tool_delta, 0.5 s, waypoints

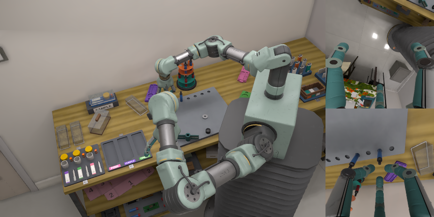R -90 1299 1348, -3 98 22, -93 -11 35, 26, tips 0 -21 147, 18 11 147, -18 10 146. L -57 966 698, 0 100 0, 36 0 93, 142, tips 0 82 147, 71 -41 147, -71 -41 147. Base. Camera 1429, -6 73 68, 100 8 0

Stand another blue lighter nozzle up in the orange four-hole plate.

R511494557500500500499t500500500i500500500m500500501 L500500500500500500500 B500500500
